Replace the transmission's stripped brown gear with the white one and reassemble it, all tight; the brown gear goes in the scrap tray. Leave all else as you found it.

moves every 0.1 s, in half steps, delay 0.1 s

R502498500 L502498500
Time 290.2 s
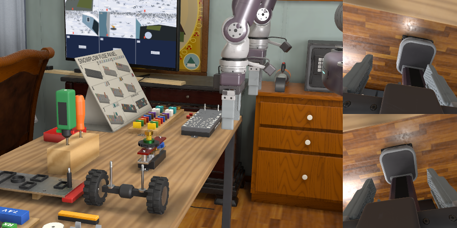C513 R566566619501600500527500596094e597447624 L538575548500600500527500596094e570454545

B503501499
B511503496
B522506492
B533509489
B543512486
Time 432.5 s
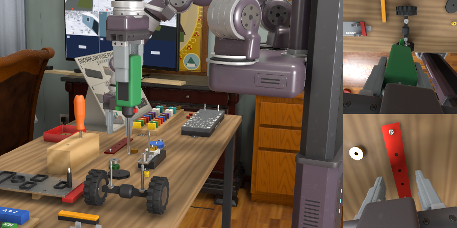C513 R460606636500600500404500526055e506496637 L477541506500600500544500590046e519436536

R502518500
R504538501
R504544501
R502540500
R502524500
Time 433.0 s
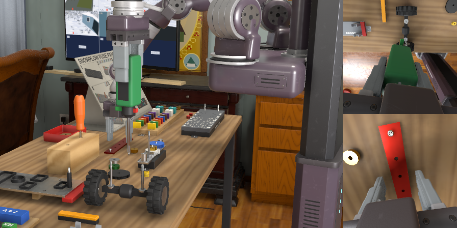C513 R460613636500600500404500526055e505503637 L477541506500600500544500590046e519436536

R504508501
R502500500500500502460
R502500500500500502460
R500500502500500502460
R502500500500500500490
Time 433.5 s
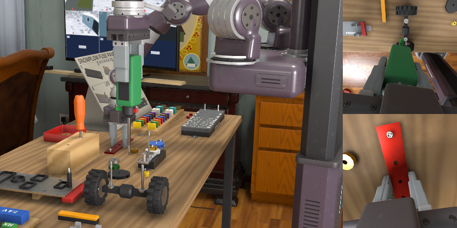C513 R460617636500600500404500526031e505506637 L477541506500600500544500590046e519436536

R502498500500500500490
R502476500500500500490
R504450501
R504428501
R502414500
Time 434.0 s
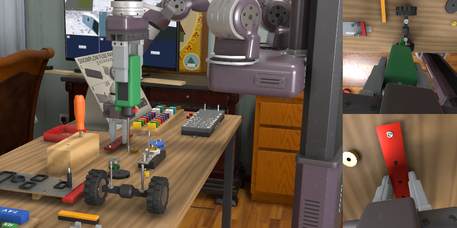C513 R460610636500600500404500526031e506497637 L477541506500600500544500590046e519436536

R504410501
R507412497
R514422483
R529432466
R541454448
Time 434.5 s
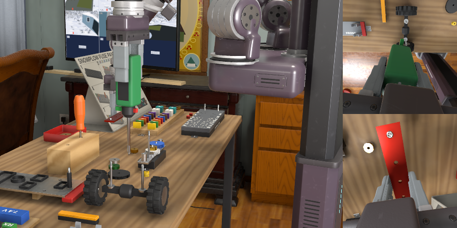C513 R461589635499600500404499527031e510481635 L477541506500600500544500590046e519436536

R548476435
R553488430
R553490430
R553490430
R553490430
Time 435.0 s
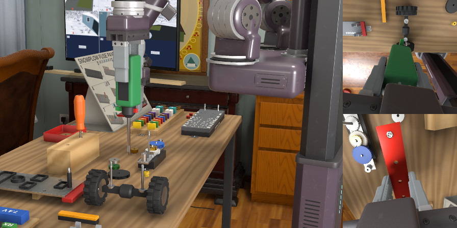C513 R473582617499600501404499527031e517471625 L477541506500600500544500590046e519436536

R553490430
R553494432
R544510443
R535528457
R522530476
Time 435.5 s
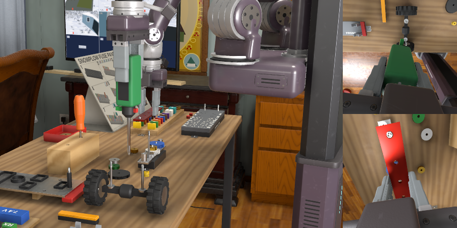C513 R486582599499600501404499527031e524467614 L477541506500600500544500590046e519436537

R508520494
R502510500
hold
hold
R502498500
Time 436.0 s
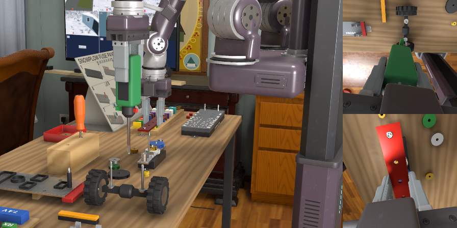C513 R489587596500600500404500526031e523471611 L477541506500600500544500590046e519436537

R502502500
R502506500
R502510500
R503510503
R503508503
R502508500
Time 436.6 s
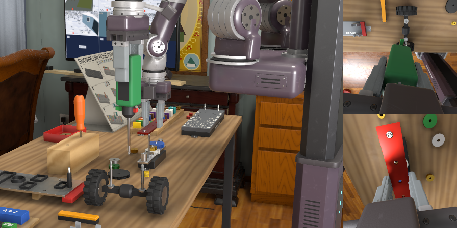C513 R489589596500600500404500526031e522472611 L477541506500600500544500590046e519436537

R502510500
R502510500
R502508500
R503508503
R503510503
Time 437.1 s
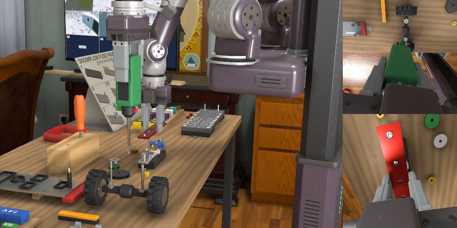C513 R489592596500600500404500526031e521475610 L477541506500600500544500590046e519436537

R502510500
R502508500
R504506501
hold
hold
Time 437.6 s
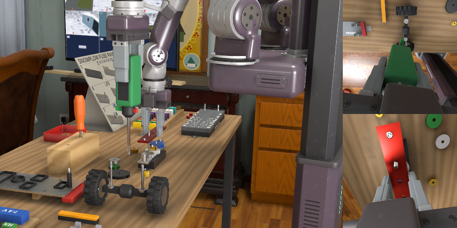C513 R489595596500600500404500526031e520477610 L477541506500600500544500590046e519436537

R501498502
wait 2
R502514500
R502530500
R502536500
R502532500
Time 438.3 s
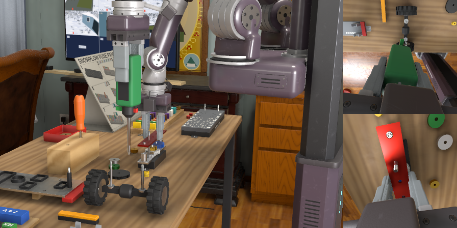C513 R489599596500600500404500526031e519480609 L477541506500600500544500590046e519436537

R502518500
hold
hold
R502498500498500500516 L502496533500514500500
R501494502 L500494568500530500500
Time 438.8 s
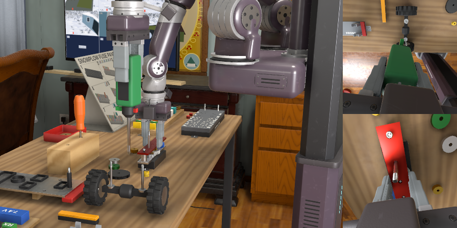C513 R489604596500600500404500526031e518484609 L477541506500600500544500590046e519436537

R501472502 L499494592500540500500
R503446503e508480502 L500494605502546500500e514486536
R504422501 L501494609502550500500
R503406503500500502495 L502494607502550500500
R504406517491502504500 L501494609502550500500
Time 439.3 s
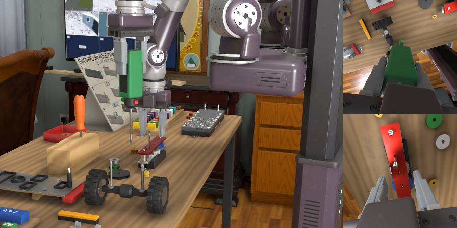C513 R489593596500600500404500527047e521475611 L477541531500600499574501567046e523433546

R504414536480504506487 L499492609502548500500
R505432559467508511500 L499492611502548500500
R506448578458510515488 L499494611502550500500
R504452587455512516500 L501494611502550500500
R503452585453512518490 L501494611502548499500
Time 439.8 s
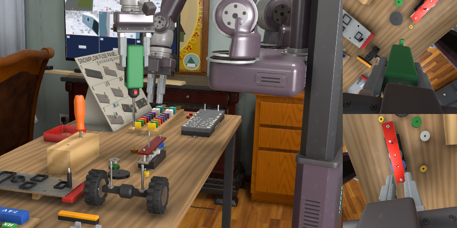C513 R490572608490597476405498532018e533458628 L477540560500600499597501526046e525432554

R504452581453510518500 L499494609504548499500
R504452579455510518494 L497494608504550501500
R503458566463508516500 L498494606502550500500
R501468548473506512500 L498494606502548500500
R494484509485504505500 L498494594502542500500
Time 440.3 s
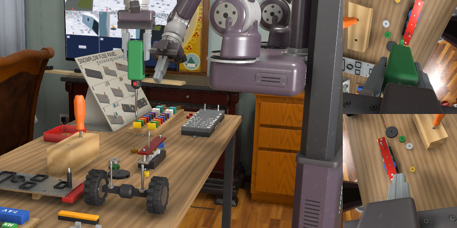C513 R490559631470573439410499543000e546461652 L477540594500600499597500475046e518435566

R486494472 L500494572502532499500
R480498446 L500494537502518500500
R474498436
R478498444 L502496499502502500500
R483498459
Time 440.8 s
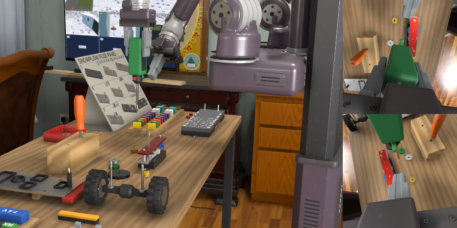C513 R485557621468571437410500544000e543461646 L476539607500600500590500456046e516436571

R492498480
R499498494
hold
hold
hold
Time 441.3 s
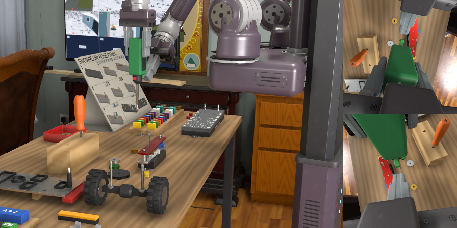C513 R483557617468571437410500545000e543462645 L476539607500600500590500456046e516436571

hold
hold
L500496498
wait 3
R500498498
R499498494
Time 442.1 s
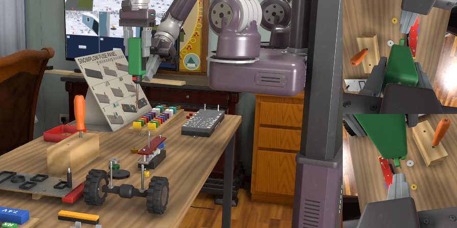C513 R483557617468571437410500545000e542462645 L476539606500600500590500456046e516436571

R498498489
R496498489
R496498489
R496498489
R498498489
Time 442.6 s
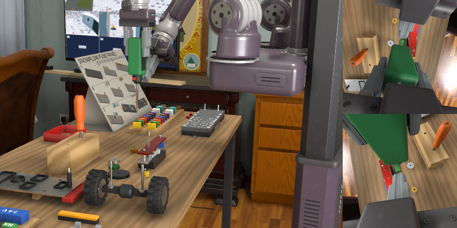C513 R481557614468571437410500544000e542462644 L476539606500600500590500456046e516436571

R498498489
R496498489
R497500487
R498500489
R498498489
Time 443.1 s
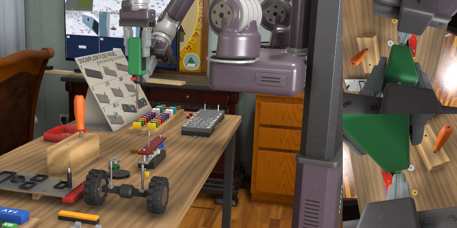C513 R480558612468571437410500545000e541462642 L476539606500600500590500456046e516436571

hold
R502498500 L502496500500500500500
hold
hold
hold
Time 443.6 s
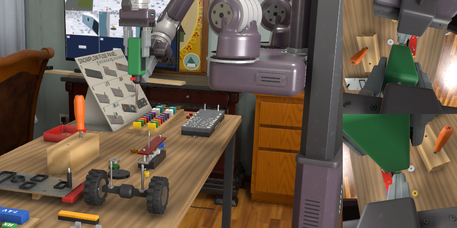C513 R480558611468571437410500545000e541462642 L476539606500600499590500456046e516436571

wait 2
R513498524 L500498482
R525498549 L498500465500496500500
R537502570502498499500 L502500464500474500500
R543510588511496496513 L507500471500452502500
R545524597527494490500 L510500474500440502500
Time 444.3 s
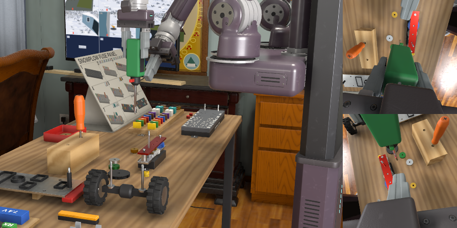C513 R484558621469571437410500544000e543462647 L475540600500600499593500464046e517436568

R546536601543490483514 L513500472500434500500
R544540601552488479500 L513502470500434500500
R544540603555488478510 L514502468500434500500
R544538603555488478500 L514502468500434500500
R542536600554488482506 L516504469500436500500
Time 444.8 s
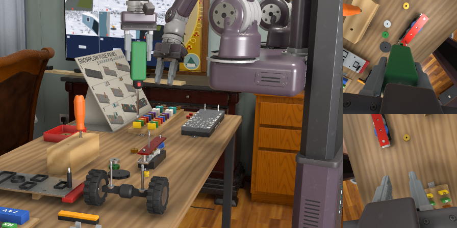C513 R497567649486593466406498535033e544458652 L478541592500600499597501525046e519435564

R533528586544488486500 L516504469500436500500
R524518563534492487500 L516502469500434502500
R515510534520496492500 L515504473500434500500
R505502512 L512508476500434500500e497494495
R503500503504500499500 L511512478500436500500
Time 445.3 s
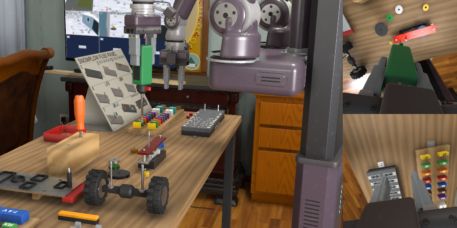C513 R504574668500600498403500526039e540458654 L481543583500600500558500582046e522433561

L509516479500442500500
R502498499 L508526481500464500500
L510536482500488500500
L509540488
L505538495
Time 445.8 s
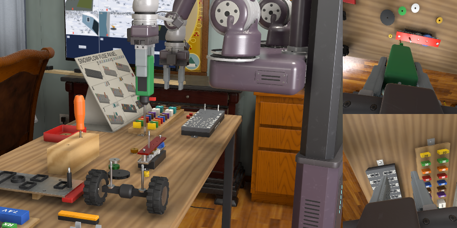C513 R504574669500600500403500526039e540458654 L483552578500600500526500597046e517436562

L502520499
L502502500
hold
hold
hold
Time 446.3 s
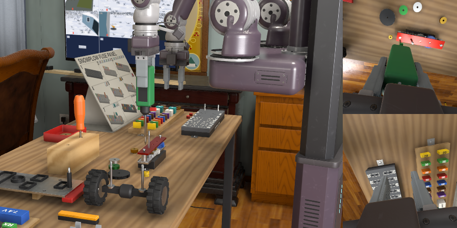C513 R504574669500600500403500526039e540458654 L483556578500600500526500596046e514437563

hold
Re507506497 L496506499e502512499
L494514499
hold
hold
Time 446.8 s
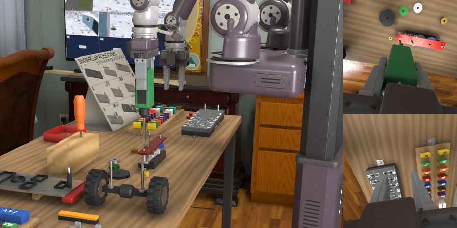C513 R504574669500600500404500526039e541459653 L483558578500600500526500596046e514440563

hold
hold
L502498500
L502502500
L502504499
L500506498
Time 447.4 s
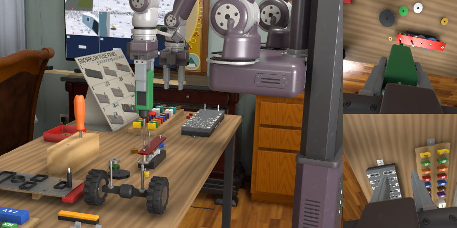C513 R504574669500600500404500526039e540459653 L483559578500600500527500596046e513440563

L502506500
L502506500
L502508499500500502500
hold
hold
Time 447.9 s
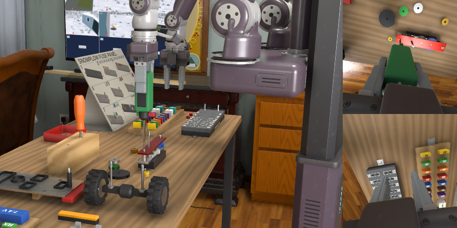C513 R504574669500600500404500526039e540459653 L483560578500600499526501596046e512441564

L500506498
hold
hold
hold
hold
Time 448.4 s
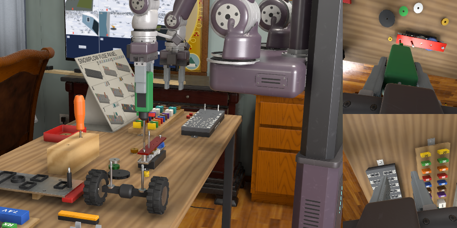C513 R504574669500600500404500526039e540459653 L483560578500600499526500596046e512441564

L500506498
hold
hold
L502506499
hold
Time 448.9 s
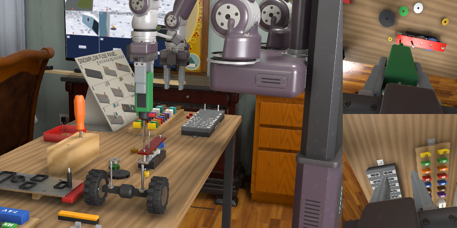C513 R504574669500600500404500526039e540459653 L483560578500600499526500596046e512441564

hold
L500506498
hold
L500508498
hold
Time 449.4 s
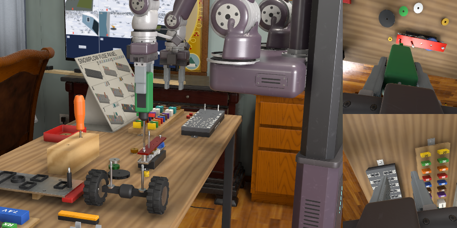C513 R504574669500600500404500526039e540459653 L483560578500600500526500596046e511441564

hold
L500506498
hold
hold
L502506499
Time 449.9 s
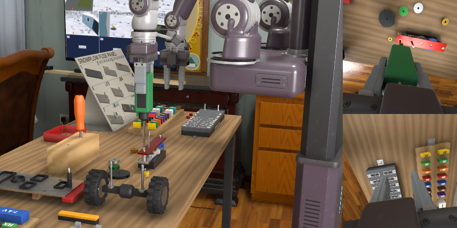C513 R504574669500600500404500526039e540459653 L482560578500600500526500596046e511441564

hold
hold
L500506498
hold
hold
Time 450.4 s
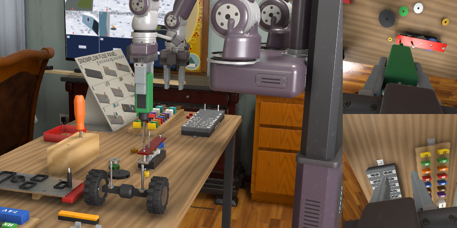C513 R504574669500600500404500526039e540459653 L482561578500600500526500596046e511441564

hold
hold
L502506499
hold
hold
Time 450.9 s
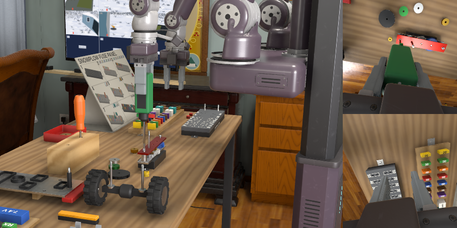C513 R504574669500600500404500526039e540459653 L483561578500600499526501596046e511441564

L500508498
hold
hold
L502506499
hold
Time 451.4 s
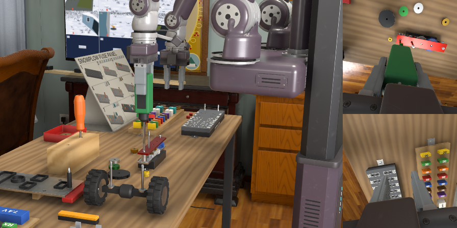C513 R504574669500600500404500526039e540459653 L483561578500600499526501596046e511441565

hold
L500506498
hold
hold
hold
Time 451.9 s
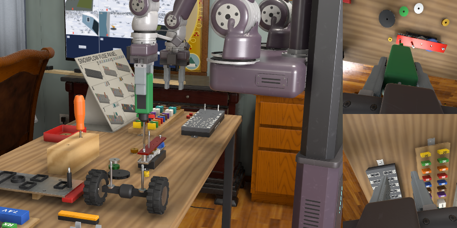C513 R504574669500600500404500526039e540459653 L482561578500600499526501597046e511441565

hold
L503508497
hold
L500506498
hold
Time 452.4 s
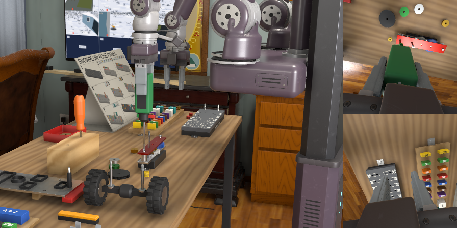C513 R504574669500600500404500526039e540459653 L483561578499600500524501597046e511441564

hold
hold
L503504497500502500500
L503500497500500500500
L503494497500500500500
L503486497
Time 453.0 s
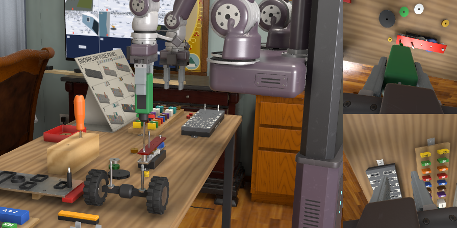C513 R504574669500600500404500526039e540459653 L482561578500600500524500597046e511441564

L502466499
L504442501
L507428512
L510422529
L517446557
